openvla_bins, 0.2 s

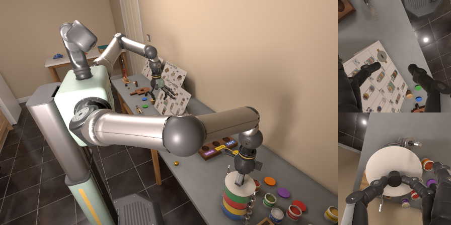R 297 278 753, 8 82 56, 57 -50 65, 20, tips 0 -20 144, 23 77 145, 0 18 146, -23 78 145. L -67 -100 1243, 7 83 55, -99 1 12, 53, tips 0 36 145, 23 -101 131, 0 -35 146, -23 -103 129. Base. Camera 1665, -7 -83 -55

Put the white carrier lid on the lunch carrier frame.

128 127 127 128 128 128 6 128 104 141 128 128 128 128 163 152 128 128 128 128 128 128 128 128 128 106 128 128 128 128 128 128 128 128 128 128 128 128 128 128 128
